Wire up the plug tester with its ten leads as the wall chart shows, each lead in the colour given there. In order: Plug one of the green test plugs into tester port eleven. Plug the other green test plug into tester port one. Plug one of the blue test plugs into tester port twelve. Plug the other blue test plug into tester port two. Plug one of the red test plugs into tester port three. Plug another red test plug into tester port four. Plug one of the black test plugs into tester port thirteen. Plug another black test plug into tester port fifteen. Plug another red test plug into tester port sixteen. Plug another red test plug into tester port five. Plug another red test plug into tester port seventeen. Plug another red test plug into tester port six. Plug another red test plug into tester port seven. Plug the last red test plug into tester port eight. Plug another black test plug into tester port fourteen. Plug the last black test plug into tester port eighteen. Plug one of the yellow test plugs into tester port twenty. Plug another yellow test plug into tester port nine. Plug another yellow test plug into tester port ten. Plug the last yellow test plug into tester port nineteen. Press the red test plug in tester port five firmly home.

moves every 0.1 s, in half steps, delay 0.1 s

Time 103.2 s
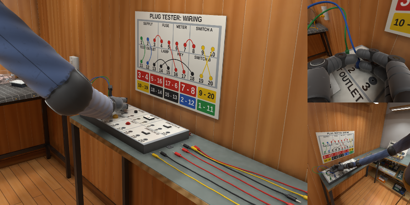C517 R456624631502524597600503497000t500486660i515504659m485512661e447559446

Rt500497499i500512501m500504499
R498498500t500496499i500512501m500505499
Rt500496499
hold
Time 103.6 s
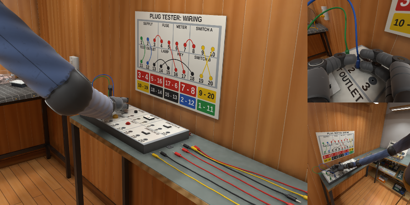C517 R456624631502524597600503497010t500483659i515515660m485516660e447559446

Rt500499500
hold
hold
R497496496
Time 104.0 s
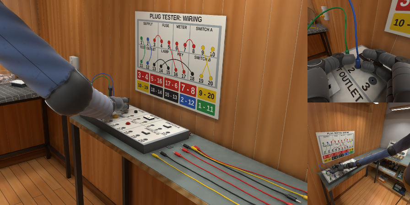C517 R456624631502524597600503497013t500481659i515517660m485517660e447559446

R496492493
R497488486
R496482480
R497478474
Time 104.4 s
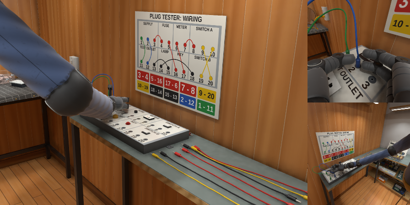C517 R456622628502524597600503497013t500481659i515517660m485517660e448558442

R488468462e516488458
R479460447500500500500e518486439
R484454432494510501500e517486423
R505456422488522500500e514488418
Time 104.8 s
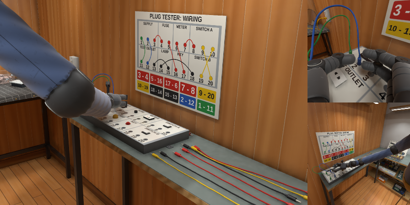C517 R454616619503525597600503496013t500481659i515517660m485517660e452556430

R523460422480532502500e508488427
R535468430476540503500e501492445
R538474437475544505500e499496465
R541478441473546507500e498500480
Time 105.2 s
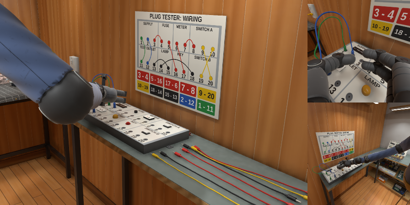C517 R460608602526539589596502471013t500481659i515517660m485517660e453554417

R542480445472546512500e497504495
R544482446472548514500e493508506
R545482448474550513500e470532514
R545480450475550515500e435564521
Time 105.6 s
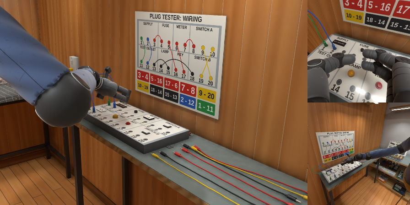C517 R470605589547557567581502441013t500481659i515517660m485517660e450556417

R543484451475550519500e403590534
R547486448478552521500e392592550
R546492446480552522500e403576564
R547496448480552524500
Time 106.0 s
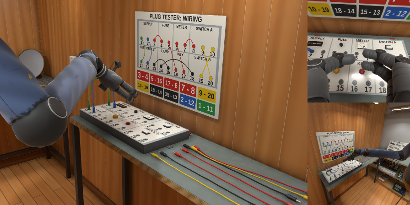C517 R480602577556573539556501417013t500481659i515517660m485517660e428575425

R549496447483554526500
R549498447485554526500
R551498447487556527500
R552500445490556531500
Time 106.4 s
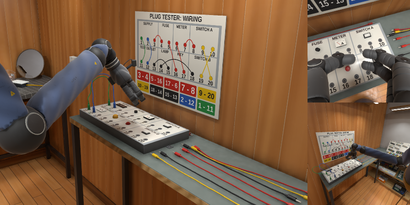C517 R490602565549586511523499403013t500481659i515517660m485517660e418581439

R554504442494556532500
R553506440496556531500
R555508438500556531500
R556512436502556530500
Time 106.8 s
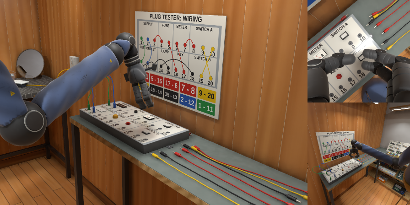C517 R502604550525597492479498402013t500481659i515517660m485517660e415580452

R558516433506556531500
R560518431510558531500
R563520426514558528500
R564522424515556525500
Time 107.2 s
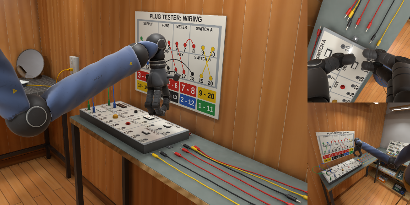C517 R515608535499600495442496419013t500481659i515517660m485517660e416578460

R562530424515550522500
R555536430511540516500
R536538454508524509500
R516540478502510502500
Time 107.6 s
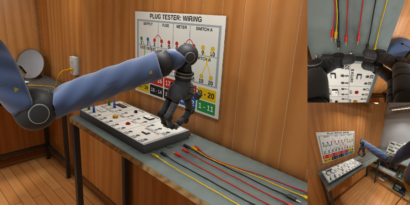C517 R525614522486599507423494437013t500481659i515517660m485517660e419576464

R501530496
hold
hold
hold
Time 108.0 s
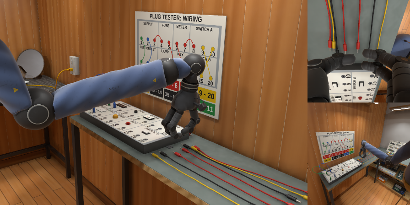C517 R526619521486599507422494438013t500481659i515517660m485517660e418576464

R500512498
R503528495500500500500
R504548491
R505560487500498500500
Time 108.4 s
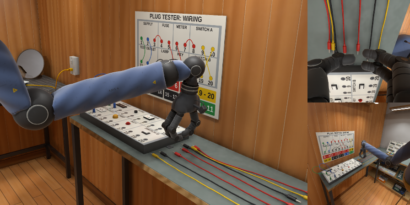C517 R527624520486599507422493438013t500481659i515517660m485517660e418576464

R504564487
R502556491500500500500
R500544498
R498530498
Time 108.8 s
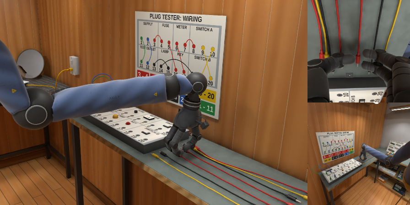C517 R528637517485599507422493438013t500481659i515517660m485517660e417576466

R496514501
hold
hold
hold
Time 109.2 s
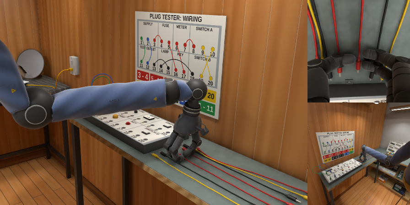C517 R528640517485599507422493438013t500481659i515517660m485517660e417576466

R495500503
hold
hold
hold
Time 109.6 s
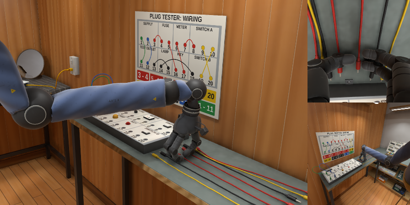C517 R528640518486599507422493438013t500481658i515517659m485517660e416576466

Rt500505500i500496501m500495500
hold
Rt500505500i500496501
Rt500504500i500496501m500495500
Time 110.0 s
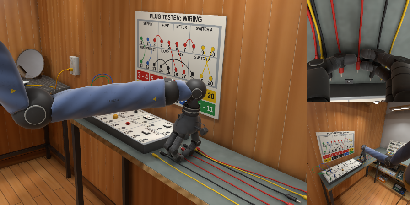C517 R528640518486599507422493438005t500486659i515513659m485513660e416576466

Rt500499500i500496501m500500501
Ri500496501
Ri500495500
Rm500501500
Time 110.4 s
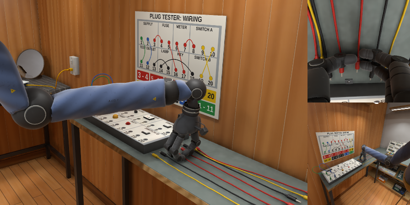C517 R528640518486599507422493438003t500485659i515508659m485513661e416576466

Ri500496501
Ri500496501
Rt500501500i500501501m500499499
Rt500503499i500501500m500497499
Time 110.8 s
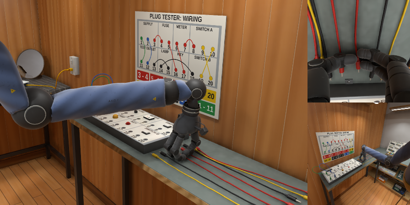C517 R528640518486599507422493438002t500485659i515505659m485513660e416576466

Rt500504498i500500499m500496498
Ri500499500
hold
hold
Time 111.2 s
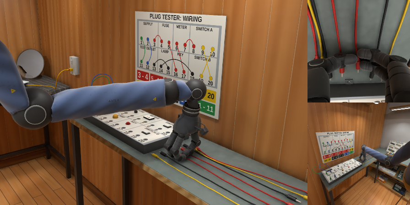C517 R528640518486599507422493438001t500485658i515506659m485513660e416576466

R496494499
R496486501
R498472500
R498456500t500502499i500499500m500498500
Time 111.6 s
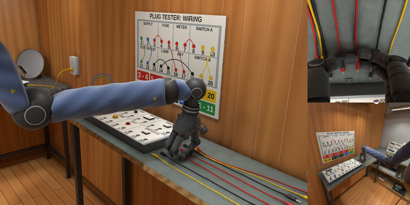C517 R528637518485599507422493438001t500485659i515506660m485512660e416577465

R498450500
R498456500
R498468500t500503499e505494505
R498484500
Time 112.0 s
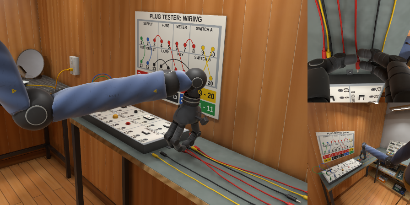C517 R528629517486599507422493438001t500485659i515506660m485512660e417576464

hold
hold
hold
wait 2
R496494501
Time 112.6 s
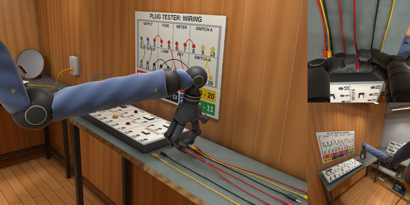C517 R528629518485599507422493438001t500486659i515506660m485512660e417576464

hold
hold
hold
R495476505t500503498i500498499m500497499
R488454513500496498500t500504498
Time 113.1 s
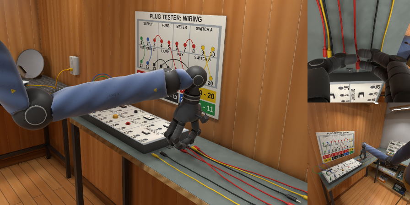C517 R528629518485599507422493438001t500486659i515506660m485512660e417576464

R480436531494478493500
R473430546489458488500
R468430564487444484500t500505497i500497498m500496498
R464438573488438480500m500495498
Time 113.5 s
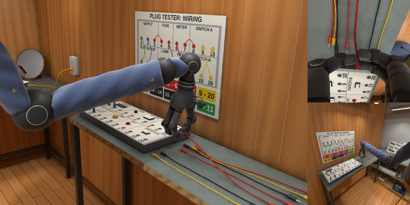C517 R523614526493600498440494420001t500486659i515506660m485512661e418576462

R461444577489436478500t500506497i500496498
R462448577491438475500t500506496m500494497
R462452577495440475500t500507496i500495497
R458456576499440474500
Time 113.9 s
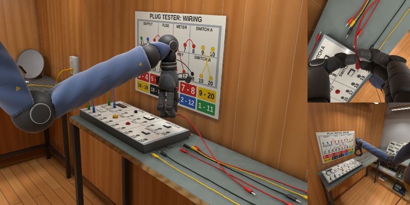C517 R517605540511599492475495403000t500486659i515505660m485512660e418577459

R452460575503440473500
R449462571505440473500e467522486
R444464568509442472500e460526484
R442466567511444471500e457526478
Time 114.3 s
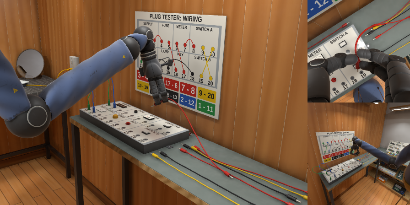C517 R507595558535594505523496403000t500486659i515505660m485512660e413581455

R438472566515446473500
R436474566519448472500
R431476565521450473500
R429476563523450475500
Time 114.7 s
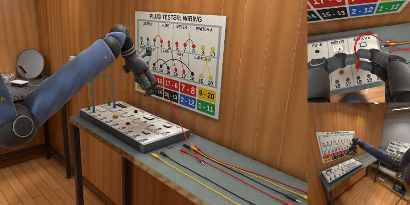C517 R496591570546585526553498415000t500486659i515505660m485512660e404586448

R426478566528452476500
R422480567530456476500e426528476
R415482566532458477500e437524470
R413486564535460481500e443520469
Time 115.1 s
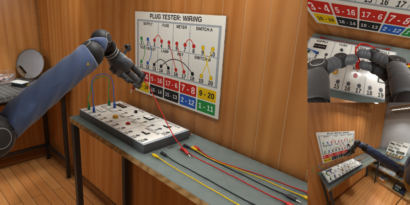C517 R478586587544567559580500440000t500486659i515505660m485512660e391591443

R411492565536466485500
R411498563536470485500
R413518546536474487500
R423542524536478489500
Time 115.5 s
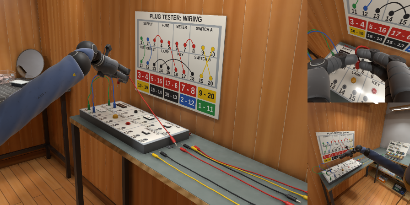C517 R462585599536549579591502458000t500486659i515505660m485512660e380595436

R460570484536482489500e457510419
R496590458535486491500e476502413
R517606464533490493500e488500441
R522606498529494494500
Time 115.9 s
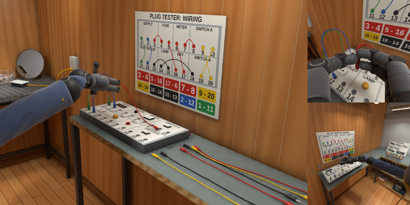C517 R455599596528526592595505469000t500486659i515505659m485512660e373596422

R523586544519496494500
R524556579509498496500i500497498
R525530593504500499500i500496498
R521514585
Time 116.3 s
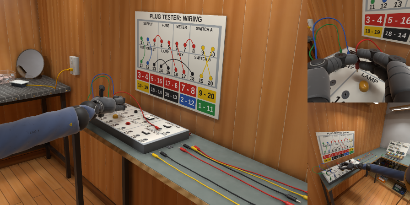C517 R460615607526513596596505473000t500486659i515505659m485512660e377595435

R517502566
R513500544
R506498521
R502496508t500505497i500497499m500495499
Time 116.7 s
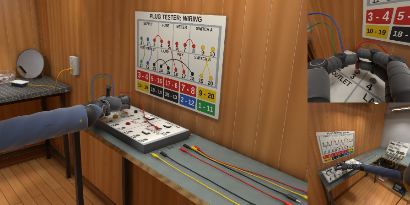C517 R463617619526513596596506473000t500486659i515505660m485512660e381594445

Rt500504498i500499499m500497499
hold
Ri500498499
hold
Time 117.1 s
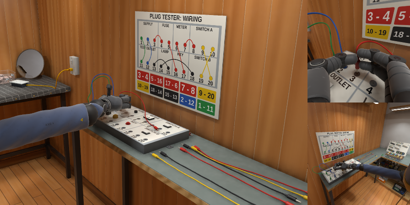C517 R463616620526513596596506473000t500486660i515505660m485511660e381594445

R498500500
hold
hold
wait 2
R496500501497500496500
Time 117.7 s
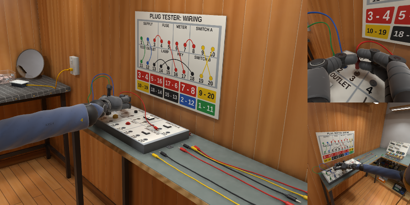C517 R464617620526514595596506473000t500486660i515505660m485511660e381594446

R495502503497500495500
R495502503496500493500
R492502502496500493500
R492500502496500493500
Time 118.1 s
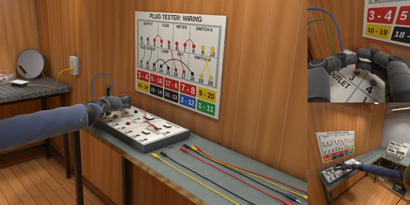C517 R463618620527515595596500473000t500486660i515505660m485511660e381594445

R494502501497500495500
R498502502
R499504504500500498500
R499506506
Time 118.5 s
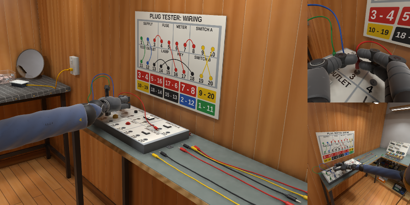C517 R463618621527515595596498473000t500486660i515505660m485511660e381594445

R499506506
R499504504
R498504502
R498506500
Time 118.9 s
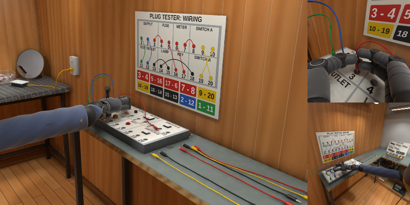C517 R463620621527515595596498473000t500486660i515506660m485511660e381594446

R498504498
R498502498
R498502500t500505497m500496498
Ri500497498
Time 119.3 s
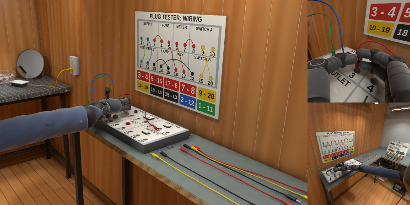C517 R463621621527515595596498473000t500486660i515506660m485511660e381594446

Rt500506496i500496497m500495498
Rt500508496i500495497m500494498
R498504500t500511493i500492495m500491496
R498508500t500512492i500492495m500490495
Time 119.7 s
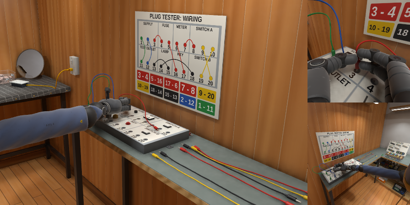C517 R463621621527515595596498473000t500486660i515504660m485511660e381594446

R496512501i500492495
R496512501t500512492
R498512500
R498514500
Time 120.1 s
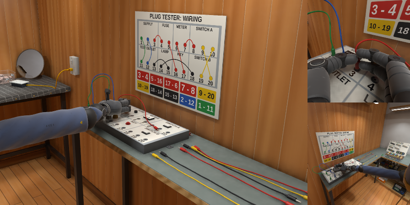C517 R463622621527515595596498473000t500486659i515504660m485511660e382593447

R496518501e508498500
R496520501
hold
hold
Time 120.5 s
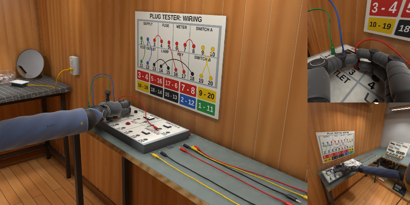C517 R463624621527515595596498473000t500486659i515504660m485511660e382593447

R496504499
R496498499
hold
hold
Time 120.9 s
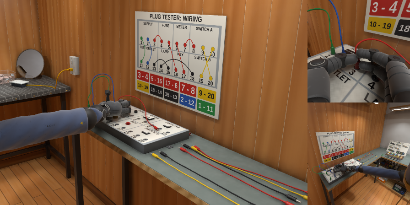C517 R463624621527515595596498473000t500486660i515504659m485511660e382593447

hold
Rt500511493i500495496m500491496
Rt500505496i500502499m500497498
Rt500498498i500510500m500503499
R498498500t500495499i500512500m500506500
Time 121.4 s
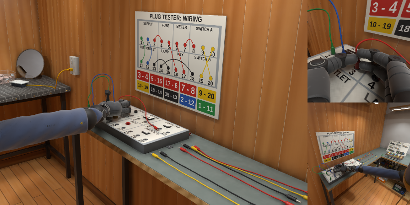C517 R463624621527515595596498473001t500486659i515508659m485512659e382593447

R498498500t500495500i500511501m500506501
R498496500i500506501m500504501
Rt500499500i500502500m500501500
hold
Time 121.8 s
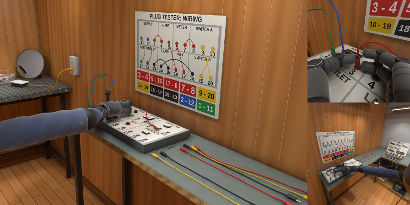C517 R463624621527515595596498473013t500481659i515517660m485517660e382593446

hold
R496496499
R494494493
R494490489
R493484483
R491478475
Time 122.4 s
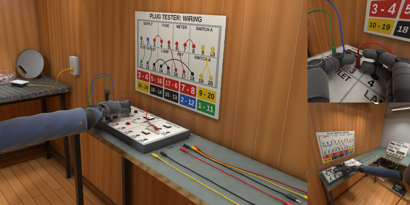C517 R462622619527515595596498473013t500481659i515517660m485517660e381594444

R489470464
R486458450
R493452434496494501500
R511448424486484503500
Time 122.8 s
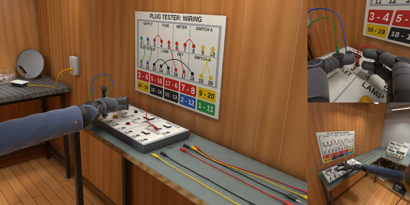C517 R460613606525518595597498475013t500481659i515517660m485517660e379595433

R528450427476474503500e609472425
R542456436468468504500e649454441
R548464445462466504500
R549468451458466502500
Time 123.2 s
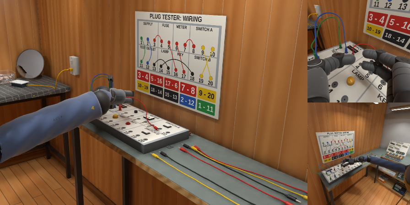C517 R469606593505540592600497496013t500481659i515517660m485517660e404587421

R546470454453468499500
R544472456453472497500
R545476460450474494500
R543480463449476492500
